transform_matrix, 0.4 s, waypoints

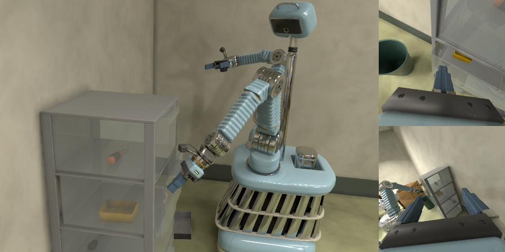R 364 -308 944, 50 86 -7, 84 -50 -19, 94. L 404 638 625, 65 23 -72, 34 -94 0, 0. Camera 198 1678 1175, 14 -95 -29, -99 -16 4
right matrix: 0.196 0.844 0.500 0.364 -0.034 -0.503 0.863 -0.308 0.980 -0.186 -0.070 0.944; gripper: 0.094
left matrix: 0.682 0.335 0.650 0.404 0.240 -0.942 0.234 0.638 0.691 -0.004 -0.723 0.625; gripper: 0.000

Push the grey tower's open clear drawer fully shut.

right matrix: 0.195 0.844 0.499 0.365 -0.034 -0.503 0.864 -0.308 0.980 -0.185 -0.069 0.944
left matrix: 0.674 0.331 0.661 0.423 0.237 -0.944 0.231 0.638 0.700 0.001 -0.714 0.625
